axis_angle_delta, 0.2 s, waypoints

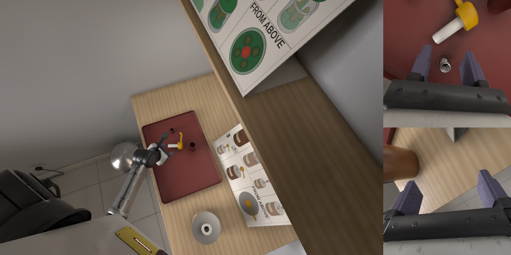R 151 -326 114, 37 56 -74, 37 -82 -44, 94. L 307 246 52, 51 -10 -86, -20 -98 0, 50. Base. Head 33 69. Camera 207 30 893, 31 20 -93, 54 -84 0

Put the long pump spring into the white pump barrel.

right position: 0.0 0.0 0.0
left position: 0.0 0.0 0.0; gripper: 1.0
base: 0.0 0.0 0.0
